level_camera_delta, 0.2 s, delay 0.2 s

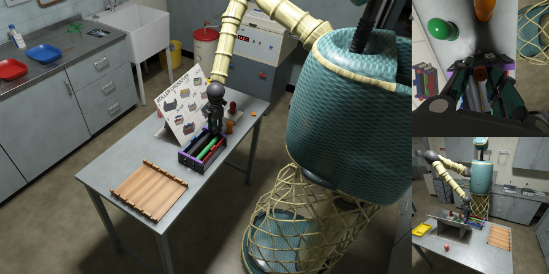R 47 997 1100, 0 100 0, 52 0 -85, 35. Base. Camera 1105, 0 70 72, 100 0 0

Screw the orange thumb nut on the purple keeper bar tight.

R500501501500499500465 B500500500
